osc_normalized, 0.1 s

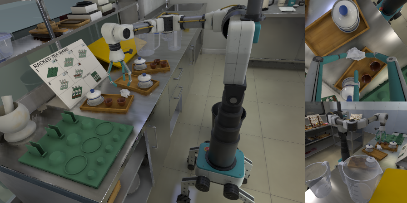R 602 54 944, 0 -1 -100, -28 96 0, 70, tips 0 -42 199, 36 20 199, -36 21 199. Base. Camera 73 849 1475, 33 -74 -59, -93 -35 -9

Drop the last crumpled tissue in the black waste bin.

[-0.001, 0.001, -0.063, 0.004, -0.011, 0.000, 0.20, 0.000, 0.000, 0.000, 0.000, 0.000, 0.000, 0.000, 0.000, 0.000, 0.000, 0.000, 0.000]
